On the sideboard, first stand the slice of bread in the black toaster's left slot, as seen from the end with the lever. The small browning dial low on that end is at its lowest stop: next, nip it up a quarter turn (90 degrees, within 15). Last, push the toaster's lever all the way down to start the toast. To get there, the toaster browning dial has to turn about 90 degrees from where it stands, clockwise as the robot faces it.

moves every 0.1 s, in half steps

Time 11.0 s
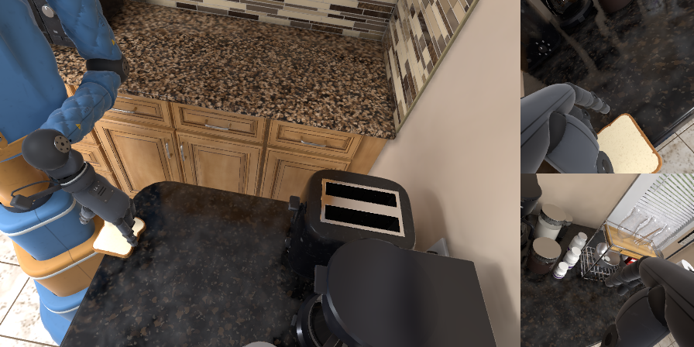C552 R428571287500600500559500419096t517487622i529606623m506607625r482607621e350522260 L431662329482598500404482524071t517513622i529395624m506455582r487460577e417618414

Lm500502493
Lm500501495r500500494
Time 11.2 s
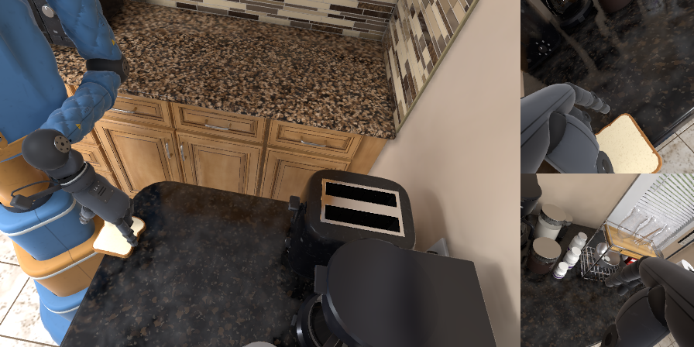C552 R428571287500600500559500419096t517487622i529606623m506607625r482607621e350522260 L431662329482598500404482524071t517513622i529395623m506456578r487461571e417618414

Lt500497501i499508502r500499496
L494498504495506496500t500492502i499513502
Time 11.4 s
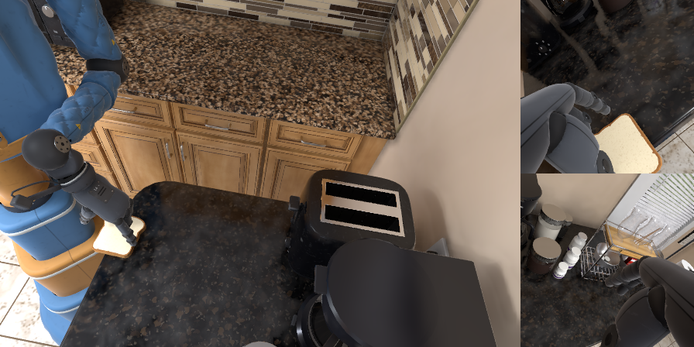C552 R428571287500600500559500419096t517487622i529606623m506607625r482607621e350522260 L431662329482598499404483524067t517511622i528400625m506456576r487460568e417618414

L489498508492510489500t500488502i499515501
L485498513488516483500t500489501i499511500
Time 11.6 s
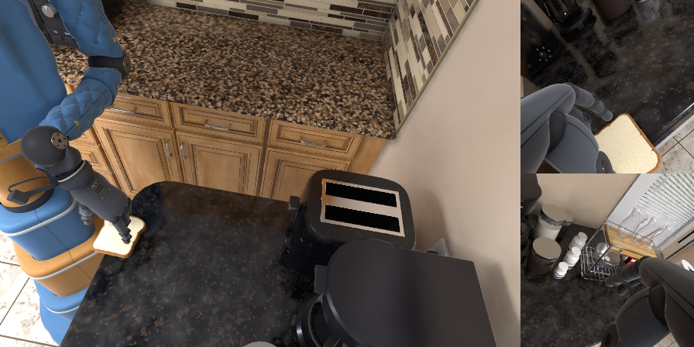C552 R428571287500600500559500419096t517487622i529606623m506607625r482607621e351522260 L430662330487599496405489529053t517503624i527410625m506456575r487460567e418618417

L483500516484520479500t500489500i499510500
L481500517482522478500t500491500i499511500
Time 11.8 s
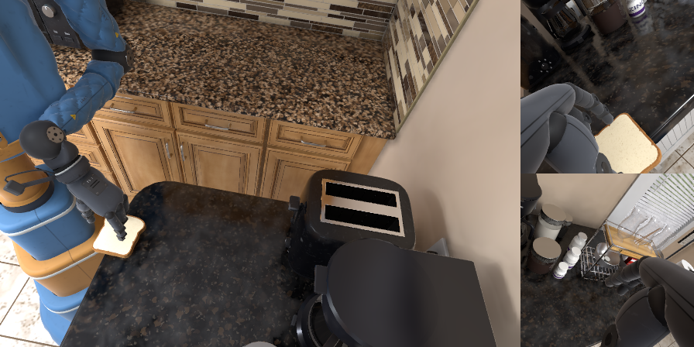C552 R428571287500600500559500419096t517487622i529606623m506607625r482607621e350522260 L428662331495599491407499538044t517496624i527416625m506456575r487460567e419616422

L479500516482522478500t500490500i499511500
L480502515482522478500t500490500i499511500e518482545
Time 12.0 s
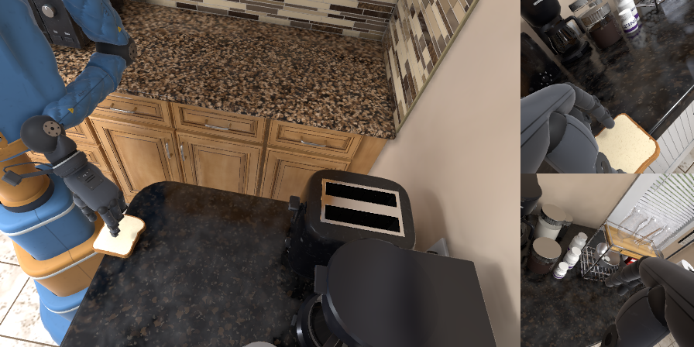C552 R428571287500600500559500419096t517487622i529606623m506607625r482607621e350522260 L426662333502599484411509545034t517491624i526423625m506456575r487460567e420614428

L481502517482522478500t500492500i500506500e520480541
L481502517482522478500t500492500i500504500e517480539
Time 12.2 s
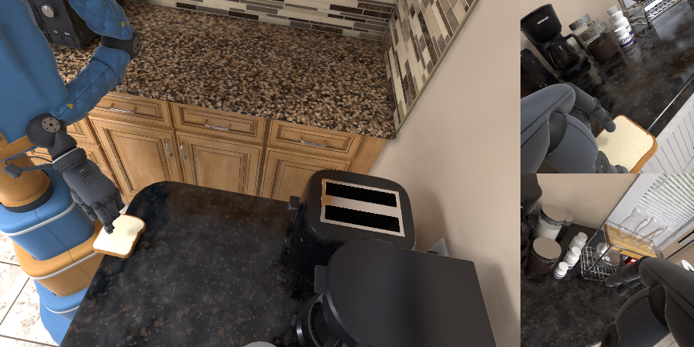C552 R428571287500600500559500419096t517487622i529606623m506607625r482607621e350522260 L425663334509597477417520551027t517485624i526428625m506456575r487460567e422612433

L481502517482522478500t500492500
L481504517480520477500t500499499i500506499m500500499r500500499
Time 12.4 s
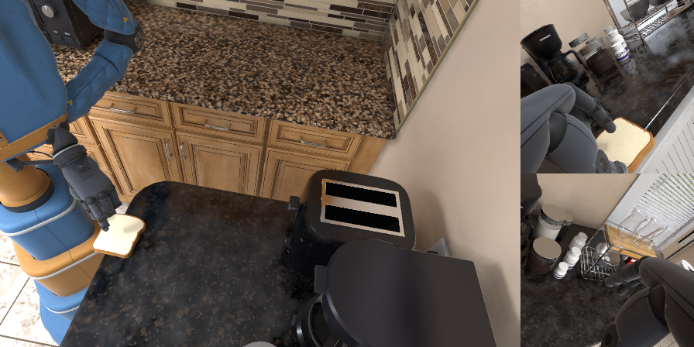C552 R428571287500600500559500419096t517487622i529606623m506607625r482607621e350522260 L423663336515594469423531556022t517481624i526429625m506456575r487460567e423610437

L483506516479518479500t501488497i499515496m500500497r500500497
L485508517478516481500t500498499i500501499m500499500r500500499
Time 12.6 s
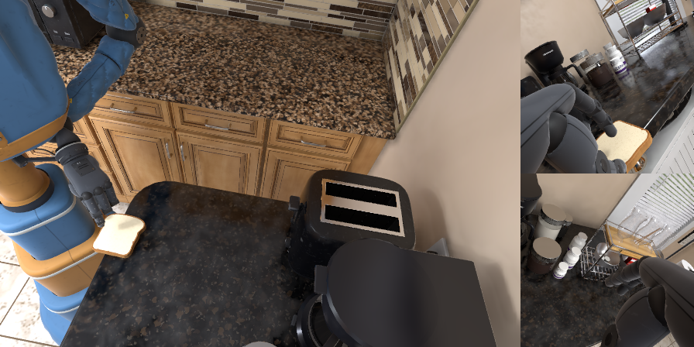C552 R428571287500600500559500419096t517487622i529606623m506607625r482607621e350522260 L422664337519590460430541558012t518476623i525438623m506456573r487459565e424608440

L487512518477512480500t499499500i500494501m500500501r500500501
L487516518474506481500t499503501
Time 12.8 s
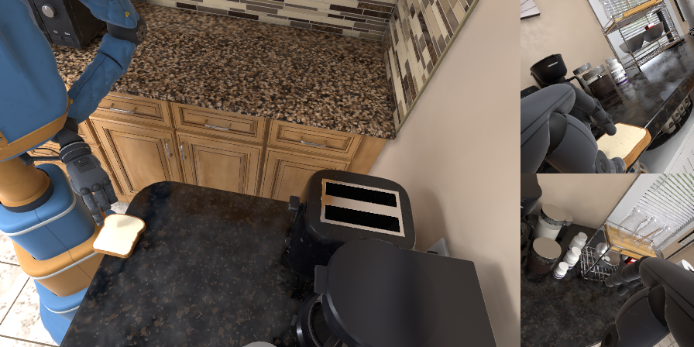C552 R428571287500600500559500419096t517487622i529606623m506607625r482607621e350522260 L421665339524584451436551557017t517477623i525431624m506456575r487460566e424607441

L488518516472504484500
L491518514473502487500
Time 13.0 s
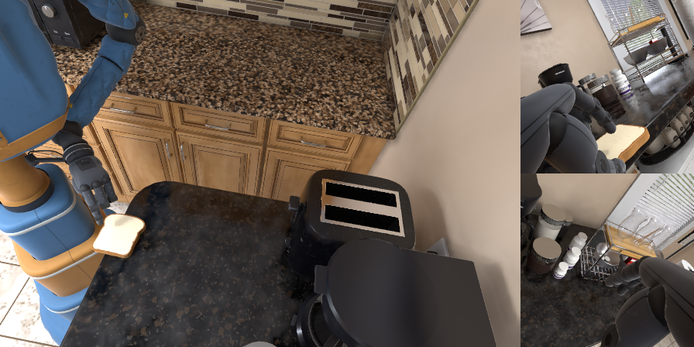C552 R428571287500600500559500419096t517487622i529606623m506607625r482607621e350522260 L420667340528577443439561551019t517478623i526430625m506456575r487459567e424608441

L493518514473500487500
L493518514471500486500
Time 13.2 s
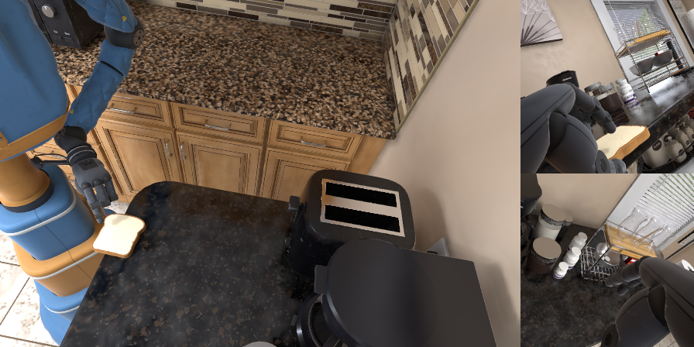C552 R428571287500600500559500419096t517487622i529606623m506607625r482607621e350522260 L419669342532569435442569545019t517478623i526430625m506456575r487459567e423609439

L492518512473502487500
L497518507475502488500
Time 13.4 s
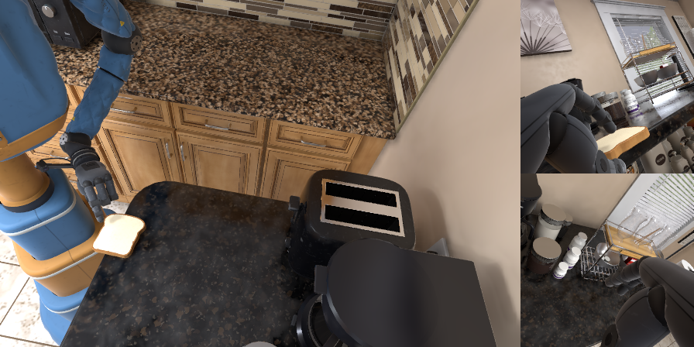C552 R428571287500600500559500419096t517487622i529606623m506607625r482607621e350522260 L419671343534560428446576538019t517478623i526430625m506456575r487459567e422611436

L505516498477500489500
L517510484486500493500
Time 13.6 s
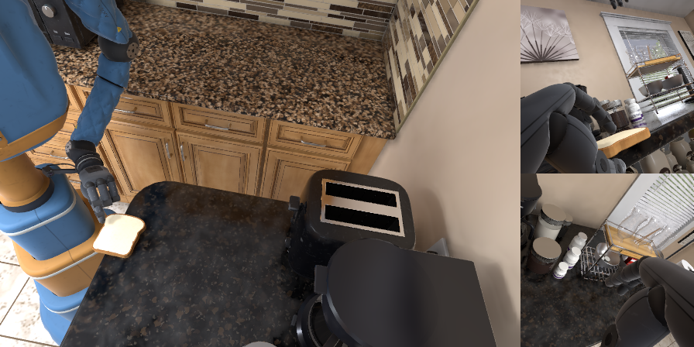C552 R428571287500600500559500419096t517487622i529606623m506607625r482607621e351522260 L420673342536553423449580531019t517478623i526430625m506456575r487459567e421613432

L525502472
L527498471
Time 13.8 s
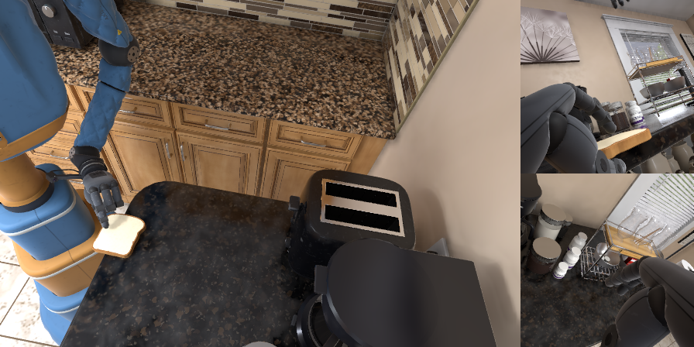C552 R428571287500600500559500419096t517487622i529606623m506607625r482607621e351522260 L423673338536552423450581531019t517478623i526430625m506456575r487459567e421614429

L523498476
L513498486
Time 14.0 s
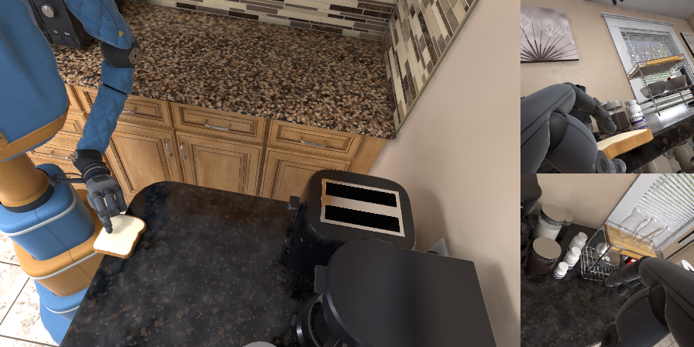C552 R428571287500600500559500419096t517487622i529606623m506607625r482607621e351522260 L426673336536552423450581531019t517478623i526430625m506456575r487459567e423614427

hold
hold
L498498499t500497500i500502500
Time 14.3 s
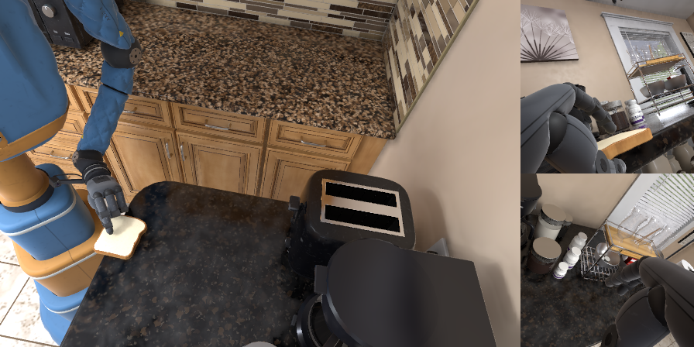C552 R428571287500600500559500419096t517487622i529606623m506607625r482607621e351522260 L426673335536552423450581531019t517478623i526430625m506456575r487459567e423614427

L500498496t500495500i499505500
Lt500495500
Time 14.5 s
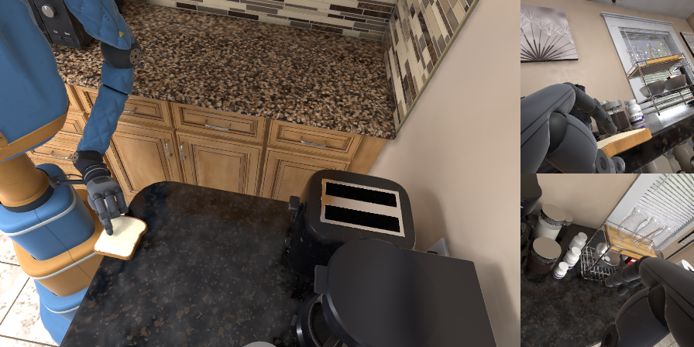C552 R428571287500600500559500419096t517487622i529606623m506607625r482607621e351522260 L426673335536552423450581531014t517475623i525433625m506456575r487459567e423614427

Lt500496500i499505500
Lt500496500i499505500
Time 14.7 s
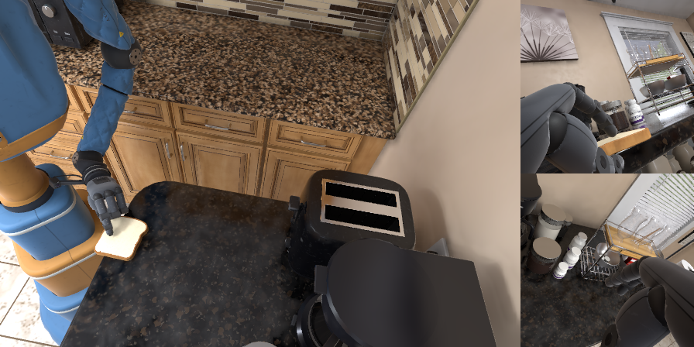C552 R428571287500600500559500419096t517487622i529606623m506607625r482607621e351522260 L426673335536552423450581531010t517473623i525436625m506456575r487459567e423614427

Li500505500
Lt500497500i499505500
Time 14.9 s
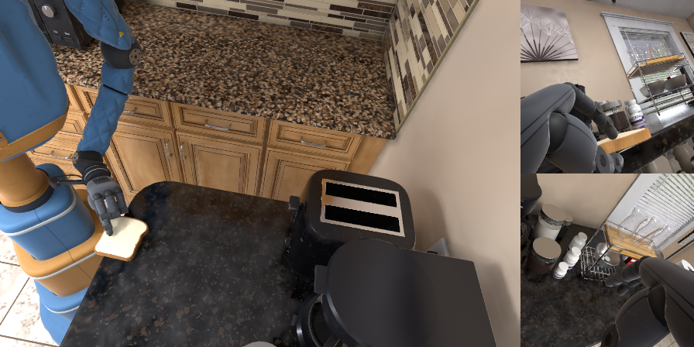C552 R428571287500600500559500419096t517487622i529606623m506607625r482607621e350522260 L426673335536552423450581531007t517471623i525439625m506456575r487459567e423614427

Lt500496500i499505500
Lt500496500
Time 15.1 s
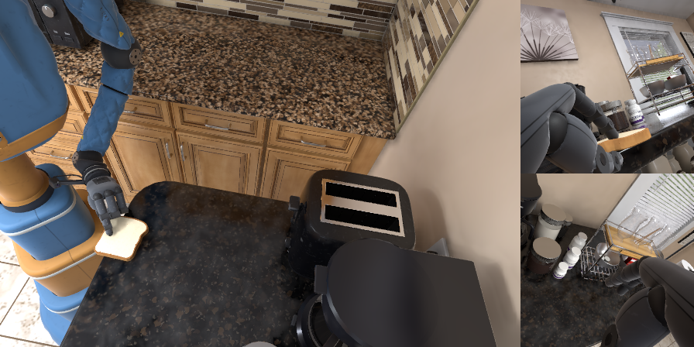C552 R428571287500600500559500419096t517487622i529606623m506607625r482607621e350522260 L426673335536552423450581531004t517469624i525441625m506456575r487459567e423614427

Lt500496500
Lt500496500
Lt500499500i500503499r500500499
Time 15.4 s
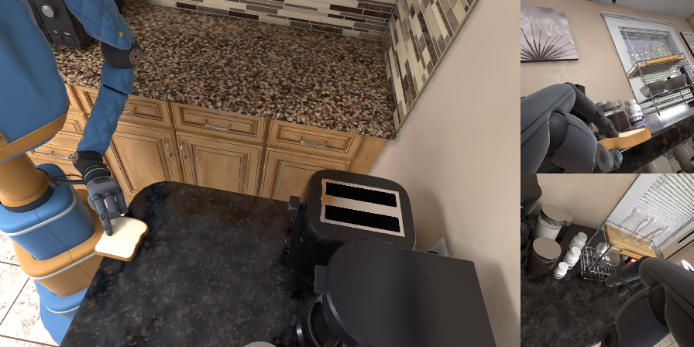C552 R428571287500600500559500419096t517487622i529606623m506607625r482607621e350522260 L426673335536552423450581531001t517466624i524442625m506456575r487459567e423614427

Li500504499m500500499
Lt500499499
Lm500500498r500500499
Lt500499500
hold
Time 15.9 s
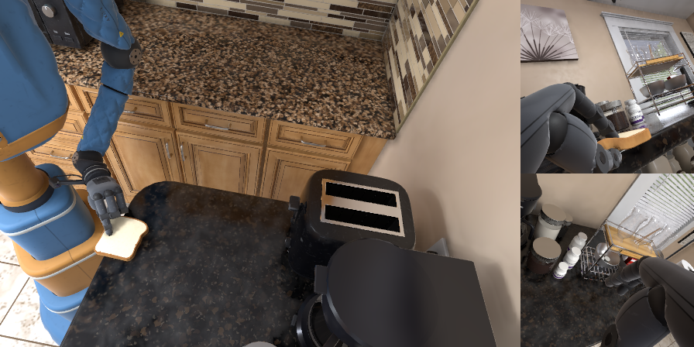C552 R428571287500600500559500419096t517487622i529606623m506607625r482607621e350522260 L426673335536552423450581531000t517467623i524445625m506456573r487459565e423614427

hold
hold
L500486500505496503500
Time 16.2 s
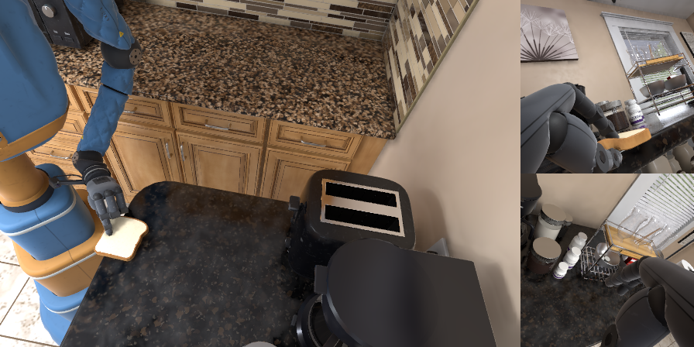C552 R428571287500600500559500419096t517487622i529606623m506607625r482607621e350522260 L426673335536552423450581531000t517467624i524445625m506456573r487459565e423614427

L505474498513492506500
L508466497517490511500
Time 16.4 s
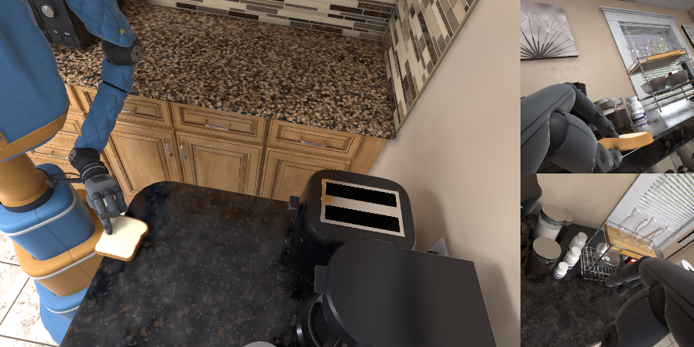C552 R428571287500600500559500419096t517487622i529606623m506607625r482607621e350522260 L427671335537557427447578533000t517467624i524445625m506456573r487459565e423613430

L508464497518488513500
L511462496519488511500
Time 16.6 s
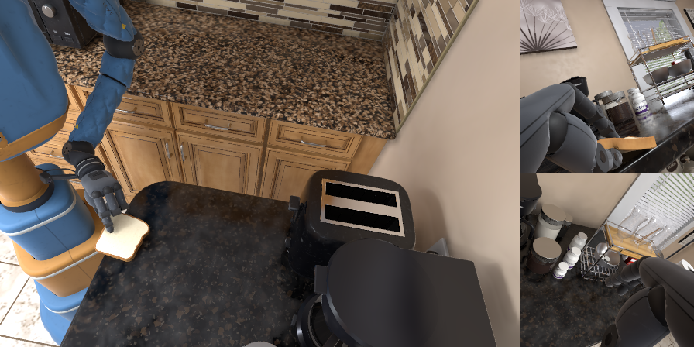C552 R428571287500600500559500419096t517487622i529606623m506607625r482607621e350522260 L428667334537564433441573536000t517467624i524445625m506456573r487459565e423612433

L509460495519488511500
L509460495519488511500
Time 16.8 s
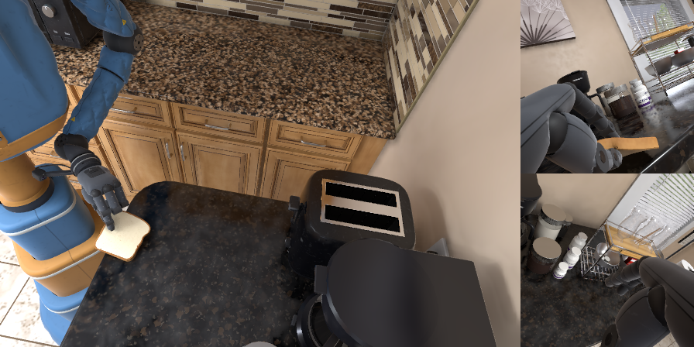C552 R428571287500600500559500419096t517487622i529606623m506607625r482607621e350522260 L429663334537570439437567538000t517467624i524445625m506456573r487459565e422610436

L512460497520488510500
L524452496523490507500
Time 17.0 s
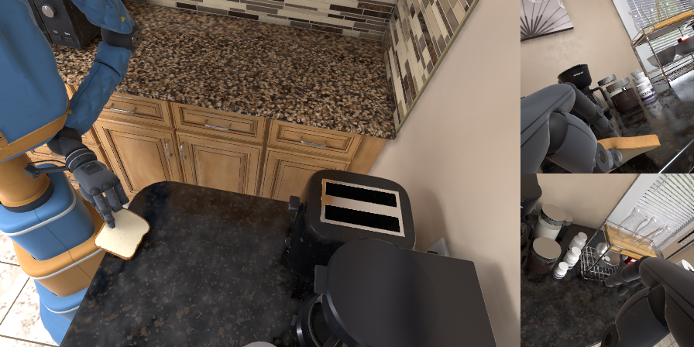C552 R428571287500600500559500419096t517487622i529606623m506607625r482607621e350522260 L431659334537576447432561540000t517467624i524445625m506456573r487459565e421610438

L538442494526494501500
L556438494527500491500e535494501
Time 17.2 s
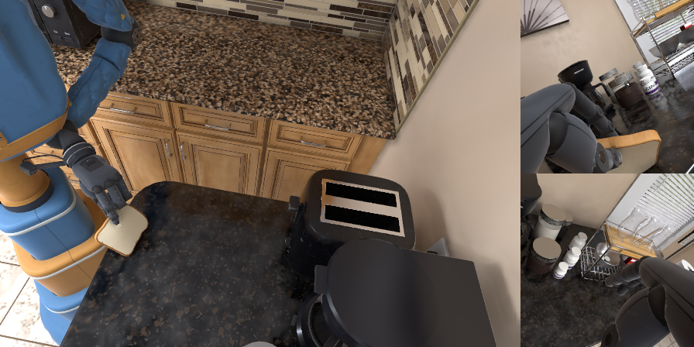C552 R428571287500600500559500419096t517487622i529606623m506607625r482607621e350522260 L435654333537581456430556545000t517467624i524445625m506456573r487459565e421609439

L571438495526506479500
L578438496524512474500
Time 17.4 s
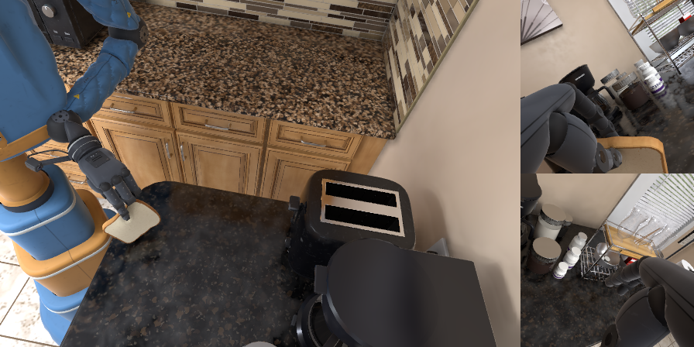C552 R428571287500600500559500419096t517487622i529606623m506607625r482607621e350522260 L443647333542583463435556552000t517467624i524445625m506456573r487459565e427608439

L580440496522512473500
L580440496522512473500
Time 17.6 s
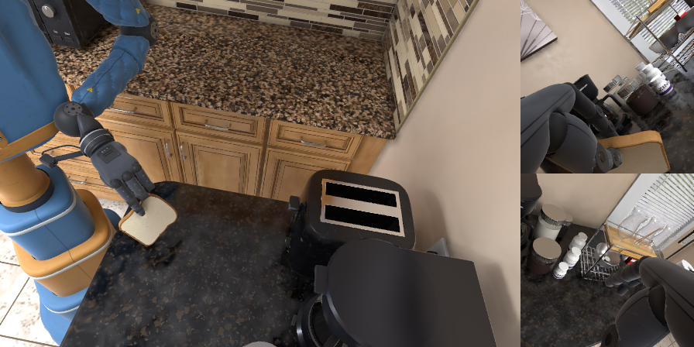C552 R428571287500600500559500419096t517487622i529606623m506607625r482607621e350522260 L452641332549581467444558559000t517467624i524445625m506456573r487459565e434606439

L578440496522512473500
L578440496522512473500e581464493
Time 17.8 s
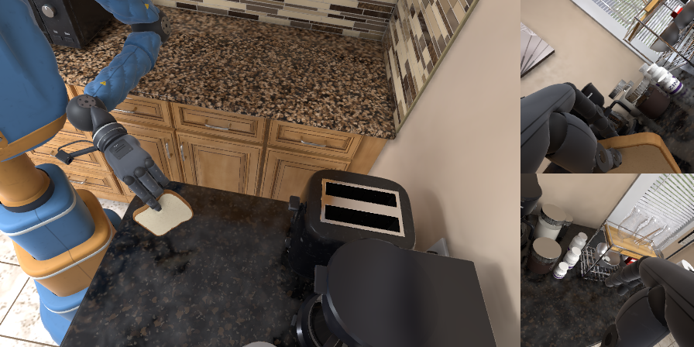C552 R428571287500600500559500419096t517487622i529606623m506607625r482607621e351522260 L462634332556578472453558567000t517467624i524445625m506456573r487459565e442603438

L578440496522512473500
L577440497524512474500
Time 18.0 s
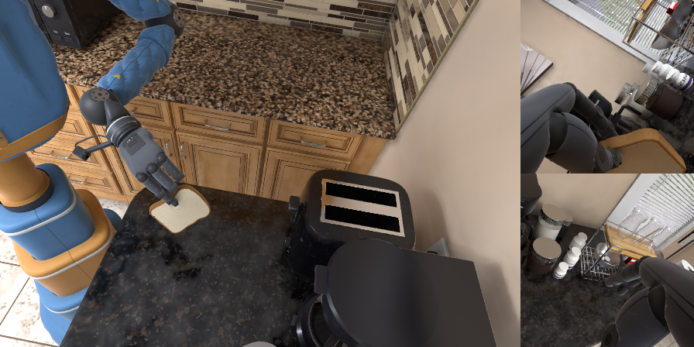C552 R428571287500600500559500419096t517487622i529606623m506607625r482607621e350522260 L471628331562574475462556574000t517467624i524445625m506456573r487459565e451598437

L577440497524514474500
L577440497522514473500
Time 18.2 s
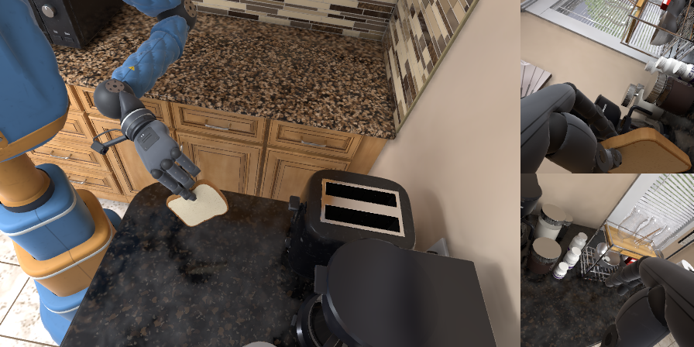C552 R428571287500600500559500419096t517487622i529606623m506607625r482607621e350522260 L480621331568570479472552580000t517467624i524445625m506456573r487459565e459593437

L577442497522512473500
L581442497522512473500
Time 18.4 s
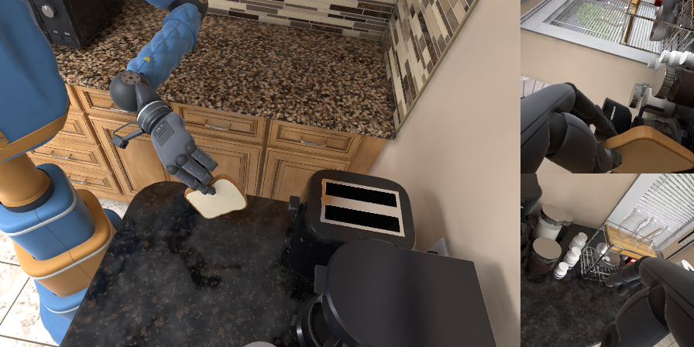C552 R428571287500600500559500419096t517487622i529606623m506607625r482607621e350522260 L489615330574564481481548586000t517467624i524445625m506456573r487459565e466586437

L583444498521512475500
L586448502519510478500
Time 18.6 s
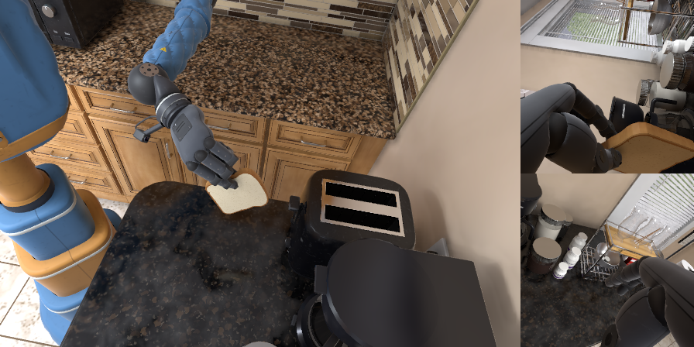C552 R428571287500600500559500419096t517487622i529606623m506607625r482607621e350522260 L499609330580558482489542590000t517467624i524445625m506456573r487459565e471578437

L589454503516510481500
L590462506512508484500
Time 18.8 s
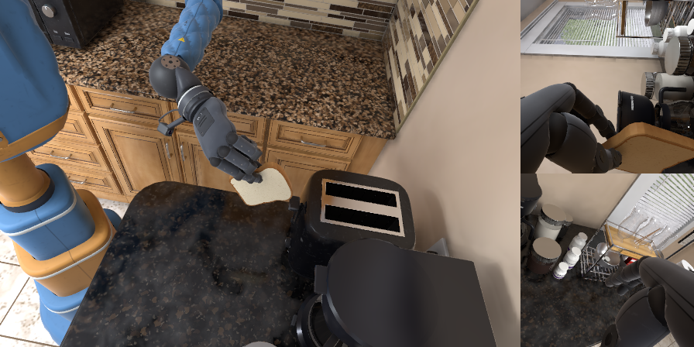C552 R428571287500600500559500419096t517487622i529606623m506607625r482607621e350522260 L509604330583553483496537593000t517467624i524445625m506456573r487459565e475571437

L593468510511506487500
L594474512507504490500
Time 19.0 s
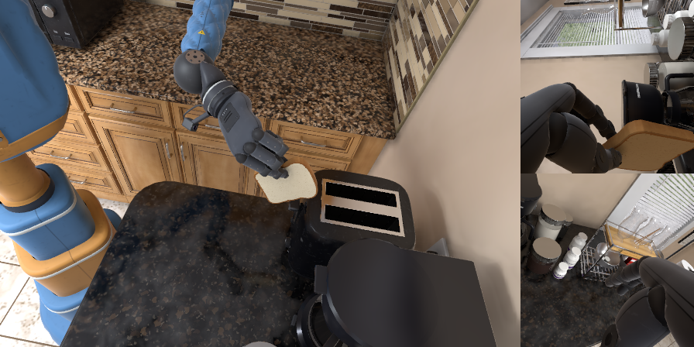C552 R428571287500600500559500419096t517487622i529606623m506607625r482607621e350522260 L520601331585549483500533594000t517467624i524445625m506456573r487459565e478565438

L593480514505504494500
L592488516e511482492
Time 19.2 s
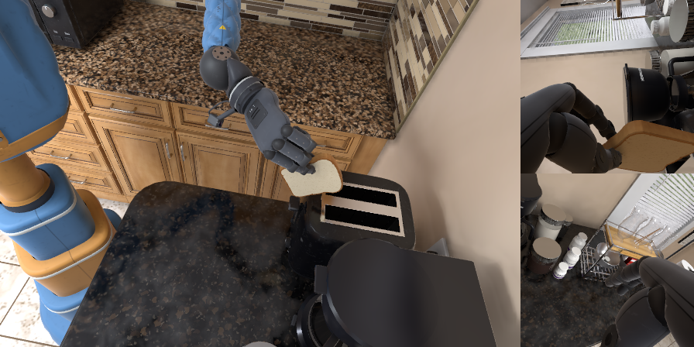C552 R428571287500600500559500419096t517487622i529606623m506607625r482607621e350522260 L531599332586548483502531595000t517467624i524445625m506456573r487459565e479562438

L591492518e510490489
L590494517
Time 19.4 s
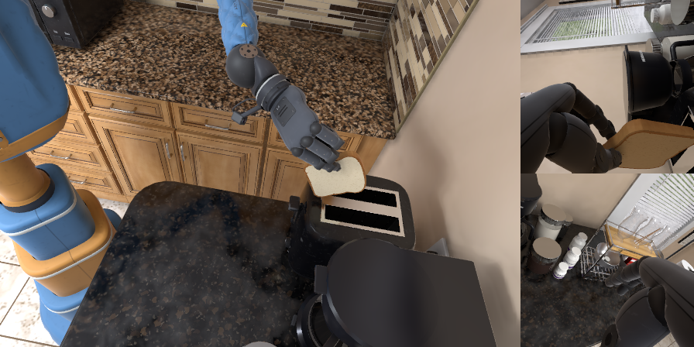C552 R428571287500600500559500419096t517487622i529606623m506607625r482607621e350522260 L542598333586548483502530595000t517467624i524445625m506456573r487459565e480561437

L585494517
L566494514
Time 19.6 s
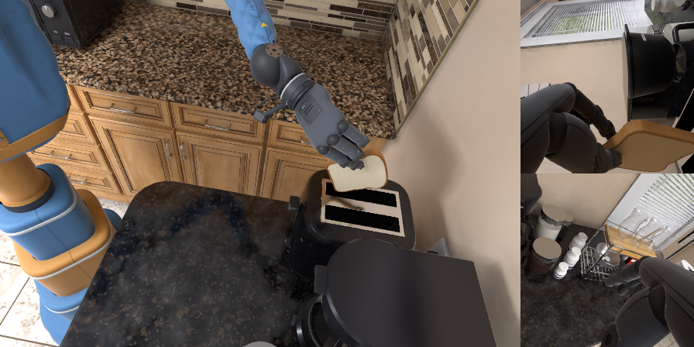C552 R428571287500600500559500419096t517487622i529606623m506607625r482607621e350522260 L552598335586548483502530595000t517467624i524445625m506456573r487459565e481562435

L542494509
L518496504
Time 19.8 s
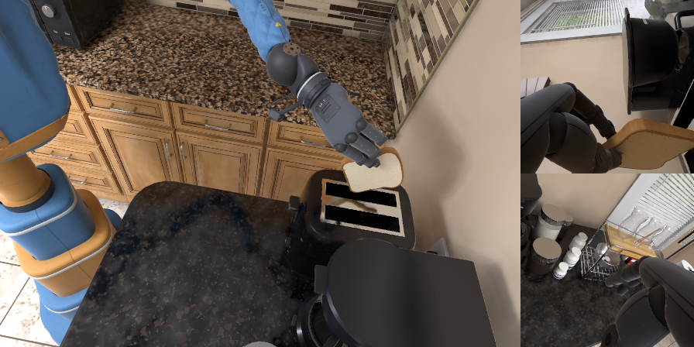C552 R429571287500600500559500419096t517487622i529606623m506607625r482607621e350522260 L557598336586548483502531595000t517467624i524445625m506456573r487459565e481562434

hold
hold
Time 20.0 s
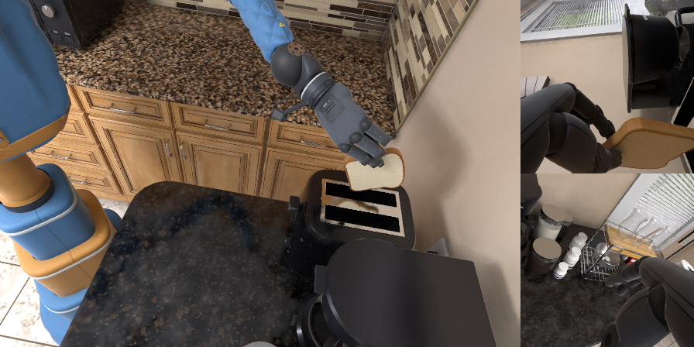C552 R428571287500600500559500419096t517487622i529606623m506607625r482607621e350522260 L558598336586548483502530595000t517467624i524445625m506456573r487459565e481562433

hold
hold
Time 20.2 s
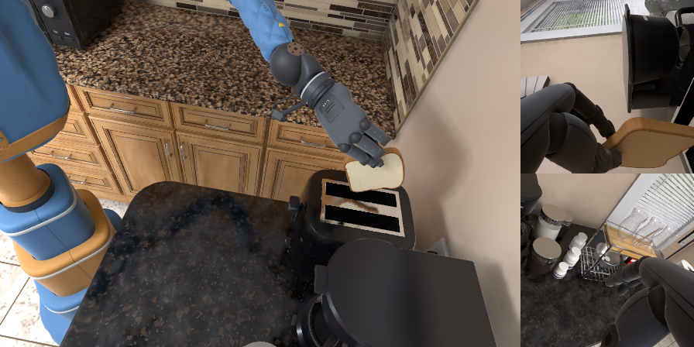C552 R428571287500600500559500419096t517487622i529606623m506607625r482607621e350522260 L558598336586548483502531595000t517467624i524445625m506456573r487459565e481562433

hold
L495496502
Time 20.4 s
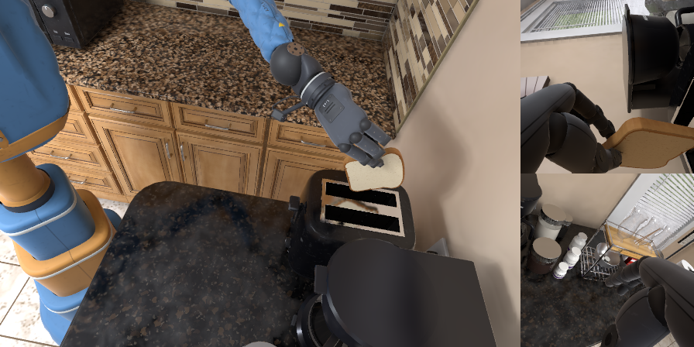C552 R428571287500600500559500419096t517487622i529606623m506607625r482607621e350522260 L558598336586548483502531595000t517467624i524445625m506456573r487459565e481562433

hold
hold
